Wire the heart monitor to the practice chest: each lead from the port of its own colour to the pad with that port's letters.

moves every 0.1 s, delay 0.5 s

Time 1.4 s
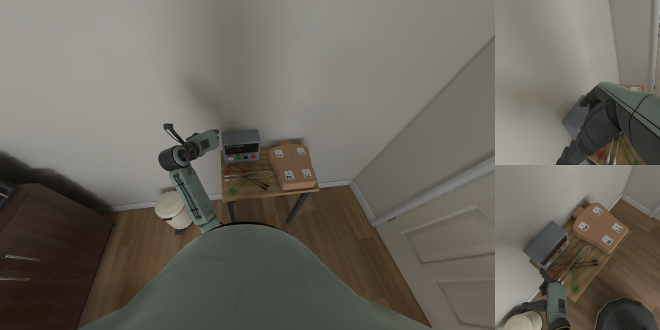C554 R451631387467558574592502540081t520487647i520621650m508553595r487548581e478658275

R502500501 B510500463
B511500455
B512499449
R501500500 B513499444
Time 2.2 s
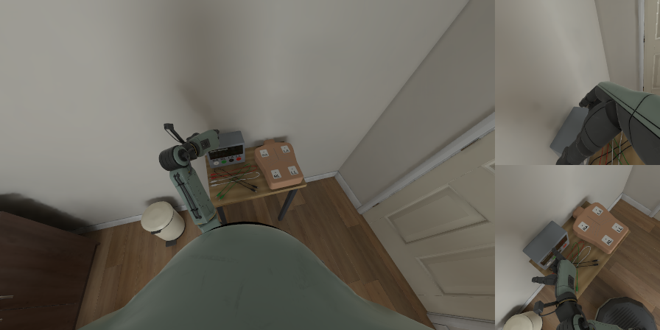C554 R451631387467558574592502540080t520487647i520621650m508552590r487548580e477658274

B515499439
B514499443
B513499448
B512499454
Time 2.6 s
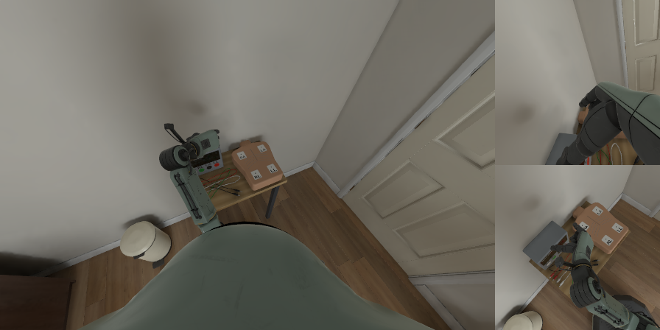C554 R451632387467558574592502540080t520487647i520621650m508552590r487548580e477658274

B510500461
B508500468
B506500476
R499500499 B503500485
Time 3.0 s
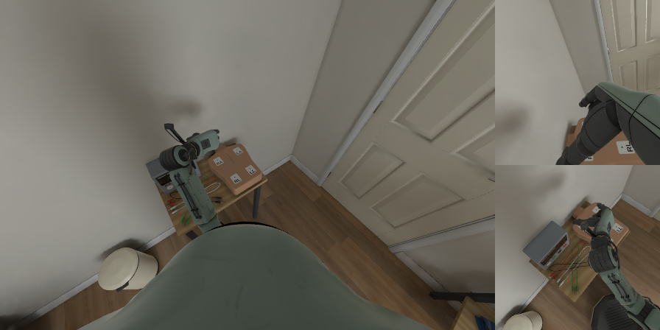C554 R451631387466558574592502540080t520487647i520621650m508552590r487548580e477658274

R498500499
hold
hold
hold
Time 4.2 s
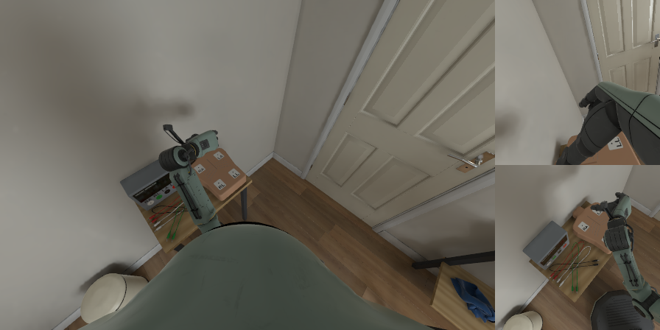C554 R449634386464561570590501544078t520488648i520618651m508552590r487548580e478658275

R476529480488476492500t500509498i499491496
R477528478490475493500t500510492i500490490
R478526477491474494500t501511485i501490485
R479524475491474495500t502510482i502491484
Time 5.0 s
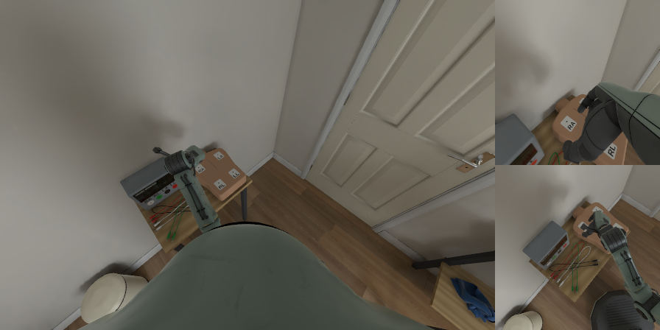C554 R426663370456589514543507590041t520514644i520596643m508552590r487548580e480660273

R485515470495473500500t500508500i501490500
R487513469496472501500t501506500i501495500
R488511469497472503500t500506500i500497500
R489509470498473504500t500503500
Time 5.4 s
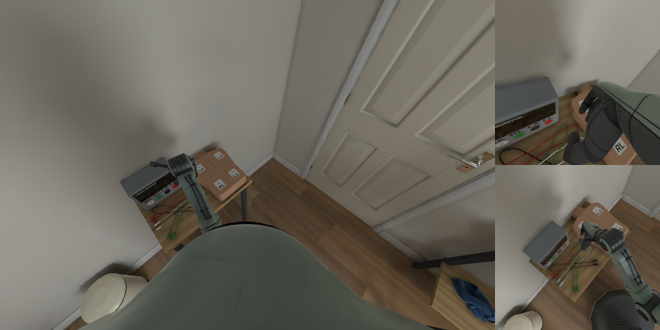C554 R418672357463592487504516599025t522524629i523585630m508552590r487548580e481660271

R490507470499473505500t500502498i501492497m500500498r500500498
R491505470499473507500t500498500i500499500m500500499r499500500
R492503471499473508500t500501500m500500501
R493502472500474509500t500502499i500501500m500500501r500500501
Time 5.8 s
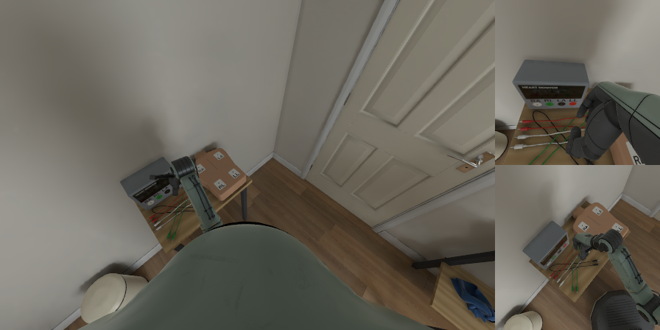C554 R412679342473591467463522590010t522534629i524574631m508552590r487548580e482661270

R494501472501474511500t501511495i502491495m500500497r500500497
R495499473502475512500t500502500i500501500m500501500r501500500
R496497475502477513500t500500502m500500501r500500501
R497496478502480513500
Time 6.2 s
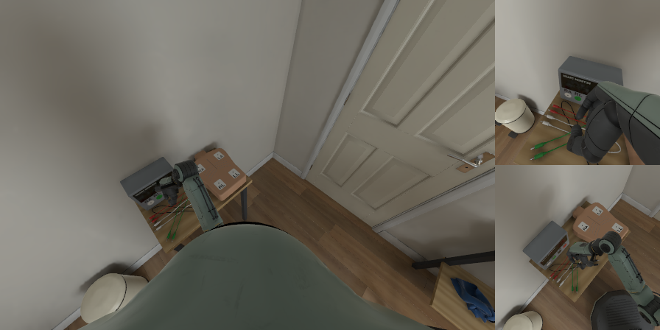C554 R408682328482588457428518567006t522536628i524571630m508552589r486548579e483662268

R498496483502483512500
R498497487502488509500
R499498491501492507500
R499499494500494505500
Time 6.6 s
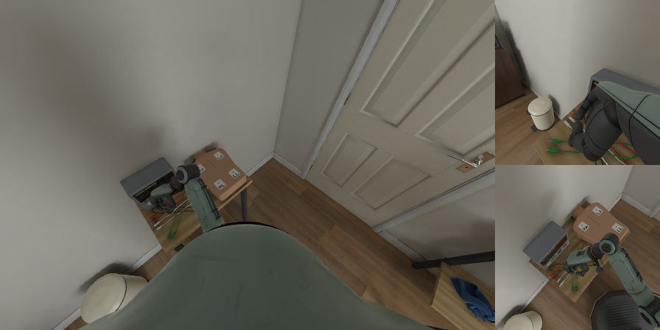C554 R405682316486587453406503534000t523542627i525569628m508553588r487548578e484662267

R500499497500497502500
R500499498500499501500
hold
hold
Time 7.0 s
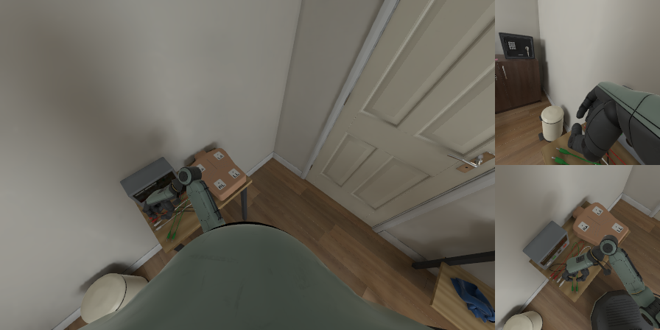C554 R404681308483587453402486511004t522540629i524573630m508552590r486548580e485663266

hold
R500502501
R500506500e500506501
R500512500e500513501
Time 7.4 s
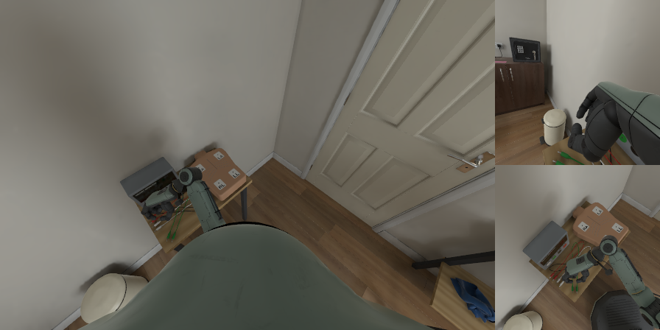C554 R404680307482586453402483507004t522540629i524573630m508552590r486548580e486663266

R500517500e500518501
R500522500e500520500
R500526500e501521499
R500524500e500520500
R500520500e500520500
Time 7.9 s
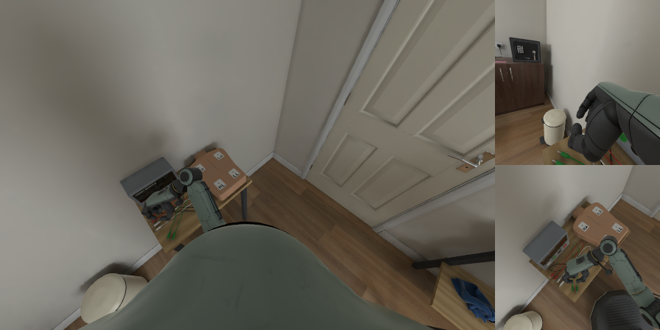C554 R404681307482586453402483507004t522540629i524573630m508552590r486548580e486663266

R500519500e500520500
R500519500e500520500
R500520500e500520500
R500520500e500520500
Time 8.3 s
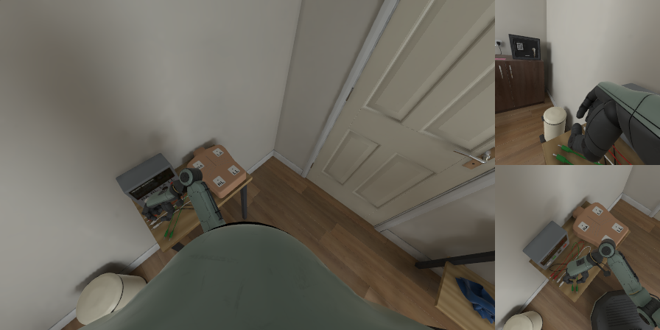C554 R404682307482586453402483507004t522540629i524573630m508552590r486548580e486663265

R500519500e500520500
R500518500e500520501
R500520500e500520500
R500520500e500520500
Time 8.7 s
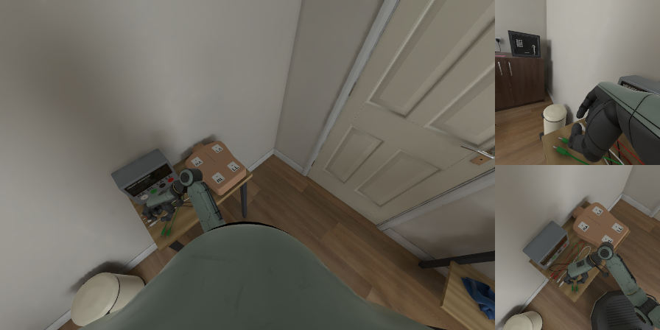C554 R404682307482586453402483507004t522540629i524573630m508552590r486548580e486663265

R501519500e500520500
R500517500e500520501
R500514500e499520502
R500509500e499513502
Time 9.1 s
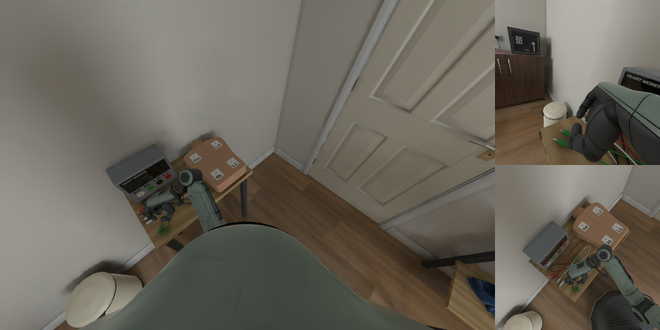C554 R403682307482586453402483507004t522540629i524573630m508552590r486548580e486663265

hold
hold
hold
hold
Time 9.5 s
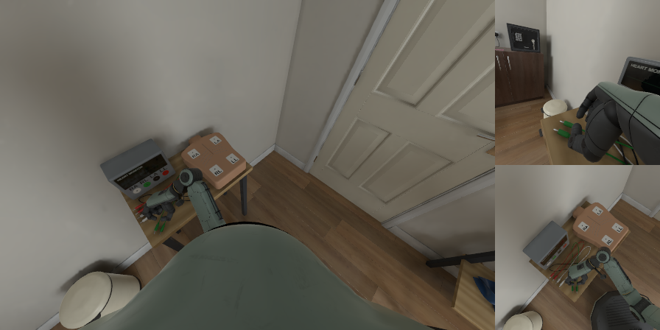C554 R404681307482586453402483507004t522540629i524573630m508552590r486548580e486663265

R497500499500500494500
R494499499499501487500
R493498499499502485500
R493498499499502485500
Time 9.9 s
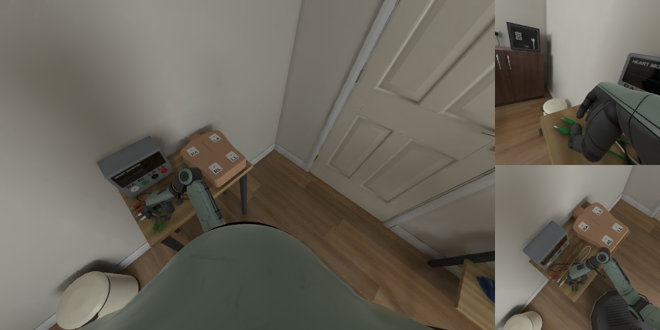C554 R404680307482586453402483507004t522540629i524573630m508552590r486548580e485663266

R493498499499502485500
R493500498499501486500
R494507493500501492500
R496514489
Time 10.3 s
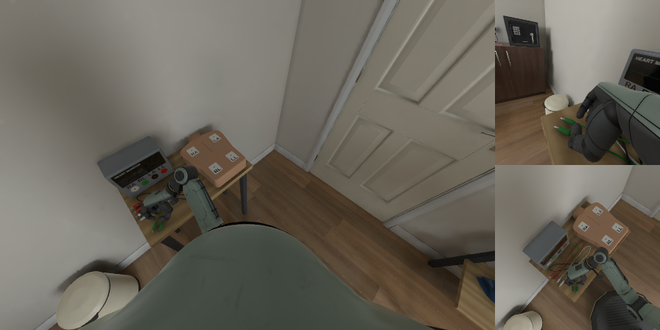C554 R403680307490587452401492507004t522540629i524573630m508552590r486548580e483662268

R499516491500500500500
R499513497
R496509500
R493505501
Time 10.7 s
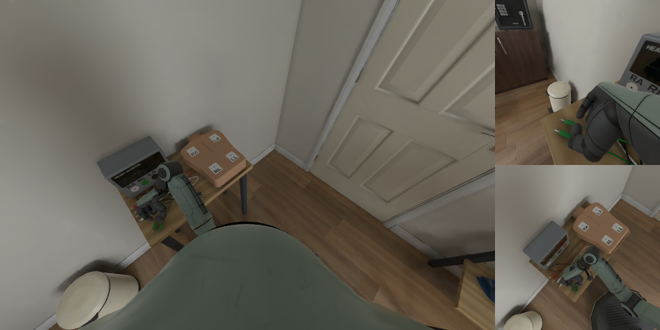C554 R400680306509586450402515510004t522540629i524573630m508552590r486548580e475659273

R492502501500500502500
R492501501501500504500
R493501501501500505500
R493501501501500507500
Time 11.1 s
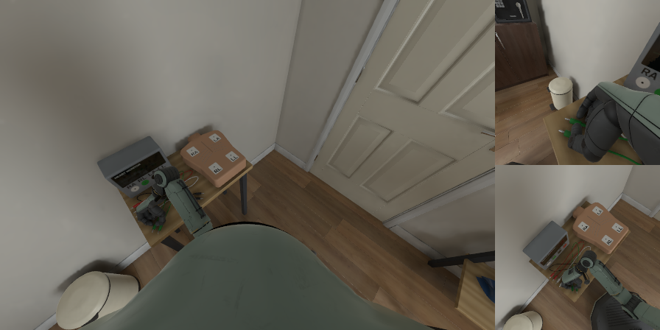C554 R399686303510586450402518510004t522540629i524573630m508552590r486548580e476660270

R496502500500500508500
R499503500500500507500t500501500i500499501
Ri500496501
R501502499i500495500
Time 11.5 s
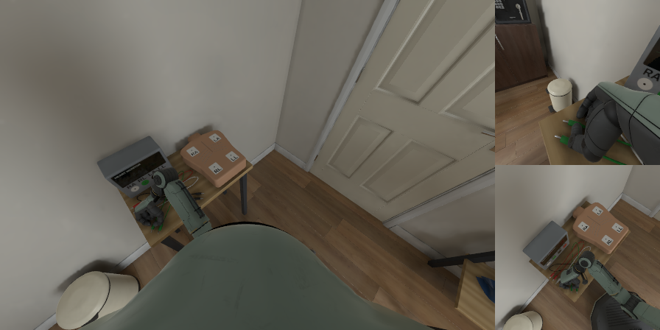C554 R396687303508587451402515510004t522540629i524573630m508552590r486548580e475659270

R502502499i501494500
R503501499i501494500
Ri500499500
R501499500t501511495i502491494m500500498r500500498
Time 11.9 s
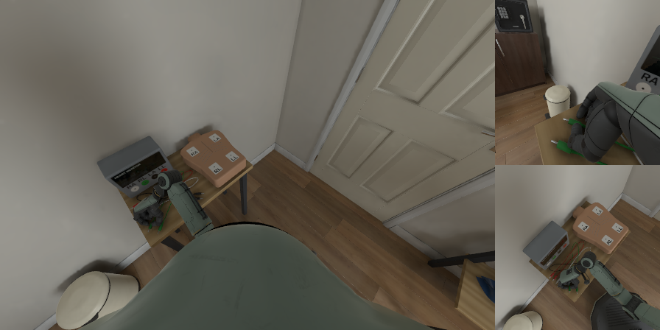C554 R393688304499587451401504510004t523540629i524573630m508552590r486548580e477660269

R500496500t502521489i503483488m500499496r500500496
R500491500t503521489i504482488
R500483500t502517492i502485491m500500496r500500496
R500479500t501512494i501488493m500500496r500500497
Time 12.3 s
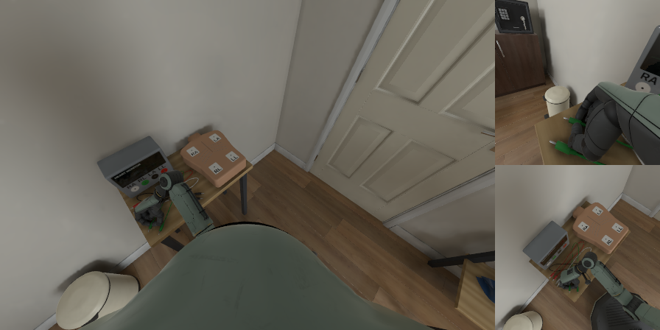C554 R394688304498587451401504510000t522540629i525567631m508552590r486548580e478661268

R500486500m500500496r500500497
R500495500500500500500m500500496r500501497
hold
Rm500500496r500501497
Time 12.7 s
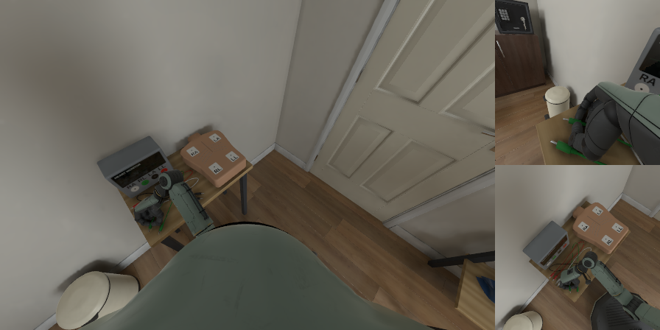C554 R394686303498587451401504510000t523543628i526567631m508552586r486549577e478661268

hold
Rm500501497r500501497
hold
R500498500500504500500
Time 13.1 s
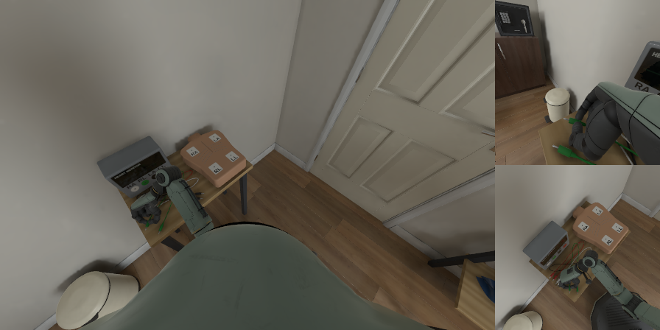C554 R394680303498587452401504510000t522543629i525567631m508552582r486549573e477660270

R500496501500510500500m500501499r500501498
R501494502501516500500
R502492504501523499500
R501491507501526499500t502514492i503486491
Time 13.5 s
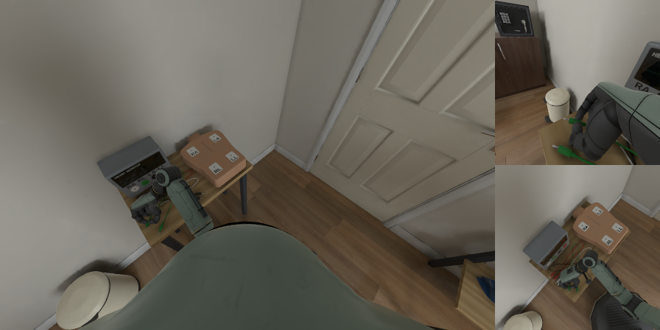C554 R394680303498587451401504510000t522543629i525567631m508552578r486550570e477660270

R500493510501527499500t502517491i504483489
R500495512501527499500t502519489i504481487
R499496514501527500500t503522487i505479485
R498497516501527500500t503524485i505477483
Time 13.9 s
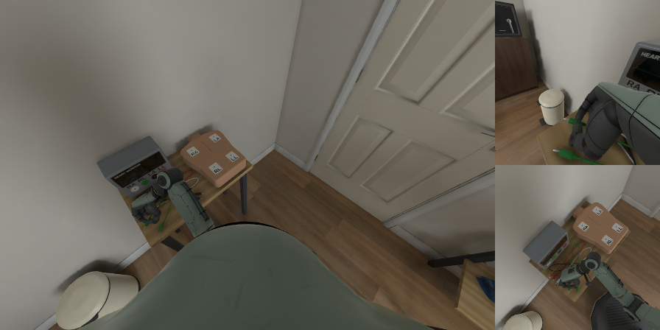C554 R394679304491588453403504525000t522543629i525567631m508554576r486551567e480662266

R497498518501527499500t503525484i505476482
R496499519501527499500
R496500520501527499500
R496501521501527499500
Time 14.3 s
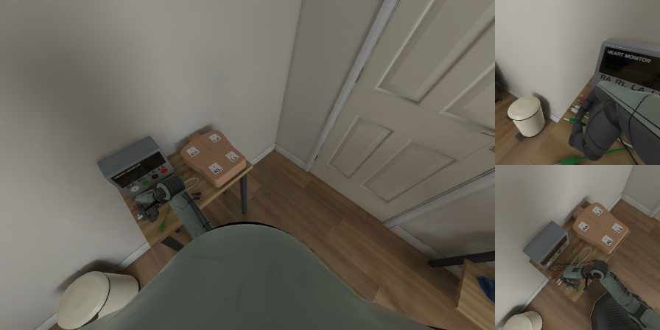C554 R394675309475588461421505562000t522543629i525567631m508554576r486551567e485664258

R495502521502527499500
R494502521502528498500
R493503520501528498500
R492503520501527499500
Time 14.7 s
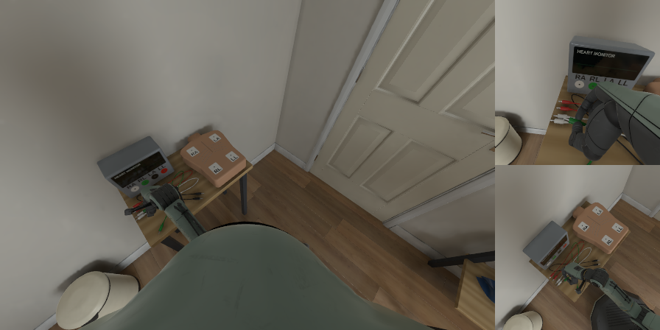C554 R392674317462589475454505589000t522543629i525567631m508554576r486551567e486665254

R492503519501527499500
R492504517501527499500
R491504516501527498500
R491503513501525498500
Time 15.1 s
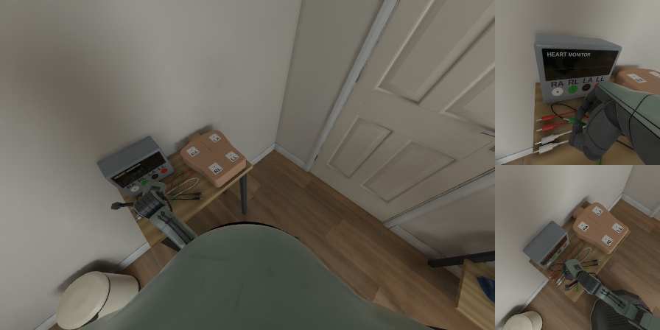C554 R390675328456590494494503600000t522543629i525567631m508554576r486551567e481664255

R492502510501522499500
R494502507500517499500
R496501505500512500500
R497501503500508500500
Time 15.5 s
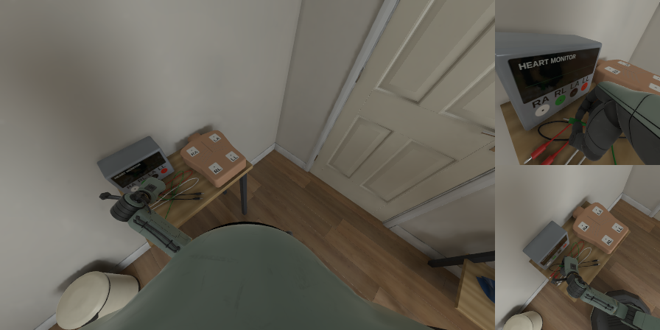C554 R386676337459590514536502593000t522543629i525567631m508554576r486551567e470661259

R498501501500505499500t503523486i505477483m500500499
R499500501500503500500t502519489i504481486m500501498r500501499
Rt501515492i503484490m500501497r500501498
R500500500t501511494i503488492m500501498r500501499
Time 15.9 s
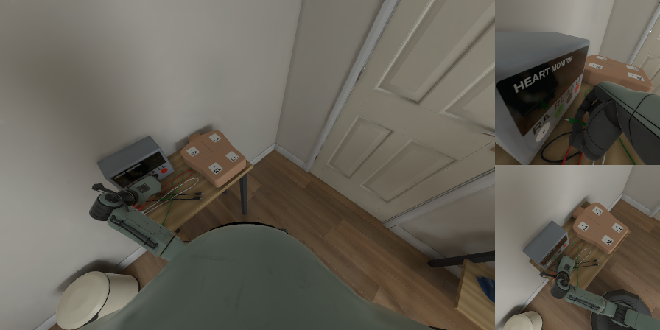C554 R384678342468591527565500576000t522543629i525567631m508554576r486551567e458655263

Rm500500501
Rr500500501
hold
hold
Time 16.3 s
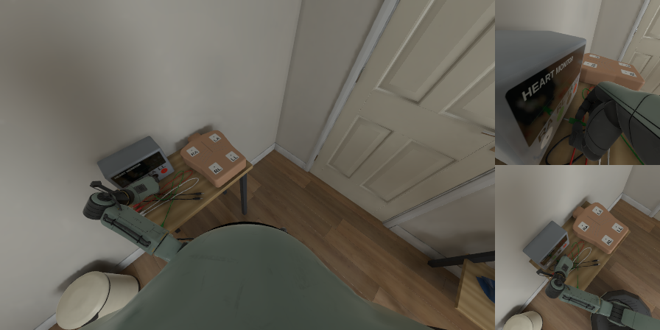C554 R383678343470591530572500570000t522543629i525567631m508554575r486552567e454653265

R501498502
R501495504
R500495504
R499498503
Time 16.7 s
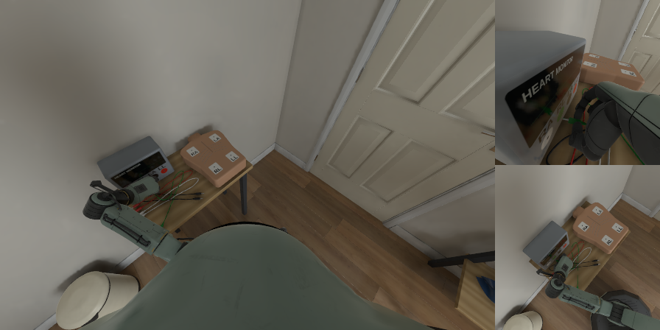C554 R382678343470591530572500570000t522543629i528567631m508555575r486552566e454653265

R498500502501501500500
R497500503502502501500
R496500503502503502500
R495501502503503503500
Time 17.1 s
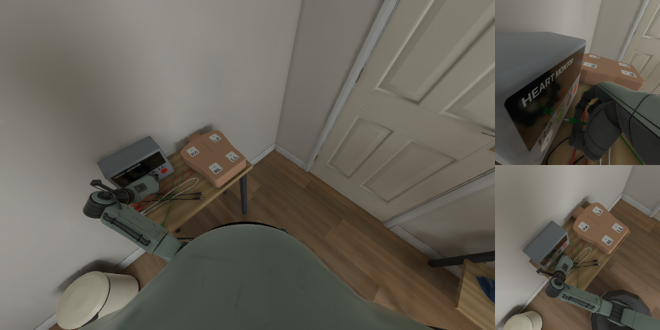C554 R383677344470591530572500570000t522543629i529566631m508555575r486552566e453652265

R496500501503502502500t504513493i499487492r500499501
Rt506515492i499485491
Rt506518490i500483489
Rt507520488i502481487
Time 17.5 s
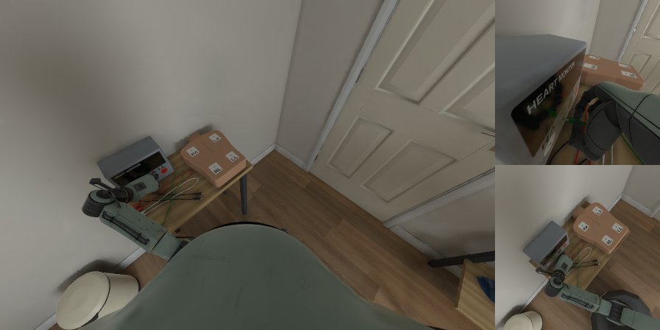C554 R382677346470590532573500569000t522543629i529566631m508555575r486552566e452652266

R499500502t507524486i503478484
Rt507524485i505477483
hold
R499500502500500501500
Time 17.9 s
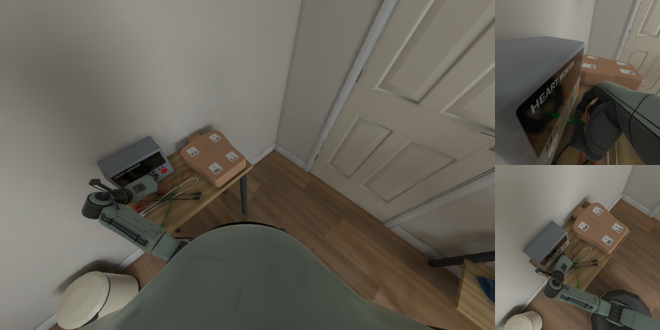C554 R381677346469588536575500566000t519543628i527566631m508555575r486552567e452652265

R498500503502500503500
R497500504504501503500
R497499504503500502500
hold
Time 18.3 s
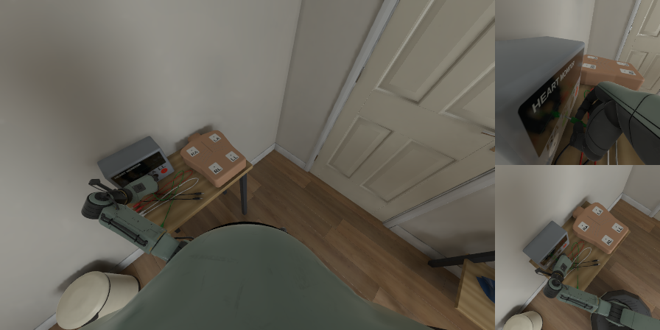C554 R380677346469588536575499566000t521544628i525566631m508555575r486551567e452652265

hold
R497499503
R496499504498501499500
R494499506496501497500
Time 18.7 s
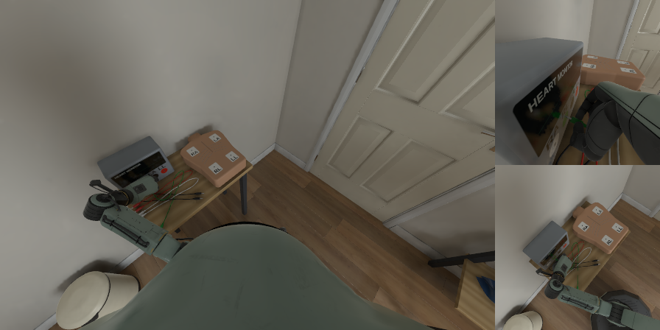C554 R380677347467586538575500566000t520544628i525566631m508555575r486551567e453652265

R493499507497500497500
R491498508t506524486
R490498508
R490498508
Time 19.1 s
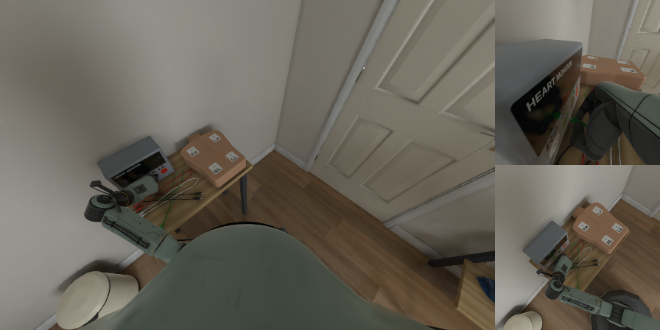C554 R380677347466585539575500567000t520544628i525566631m508555575r486551567e453653264

R490498508
R490498508
R490498507
R490497507
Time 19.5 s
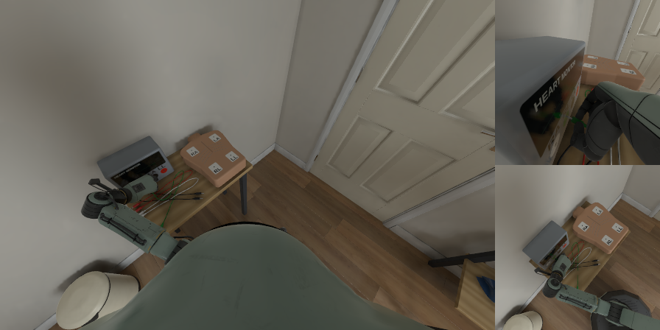C554 R379677347469588536575499566000t520544627i525566631m508555575r486551567e450651266

R492498506
R491497506
R491497505
hold
